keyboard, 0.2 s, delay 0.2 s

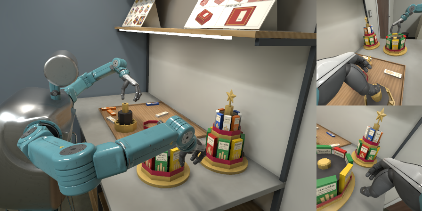R 122 445 710, -15 94 31, 87 -3 49, 34, tips 15 22 125, 21 71 126, 4 72 126. L -150 374 1220, -14 89 -45, -97 -2 25, 55, tips 15 -12 124, 21 -81 125, 4 -82 125. Base. Camera 568, 1 32 95, 100 -3 0

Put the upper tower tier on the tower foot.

R> x1 L> a5 f13 s1 e1
